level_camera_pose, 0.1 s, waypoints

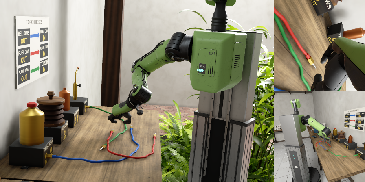R -52 502 1590, 5 85 53, -100 2 7, 17, tips 17 25 107, 17 70 108, 6 44 74, -10 40 66. Base. Camera 558, 1 21 98, 100 -6 0
R487626647505585553400502507017t500500500i500500500m500500500r500500500 B500500500

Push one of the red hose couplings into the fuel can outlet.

R482628647504584554400502505017 B501500500
